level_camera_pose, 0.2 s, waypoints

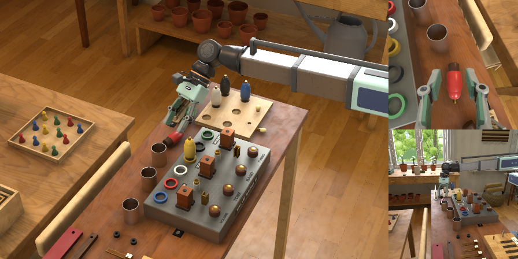R -68 1138 1348, -48 71 -52, -74 0 67, 41. Base. Camera 1204, -1 65 76, 100 1 0
R483784587452571448426500567041 B500500500

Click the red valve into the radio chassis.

R483785587453571448426500567041
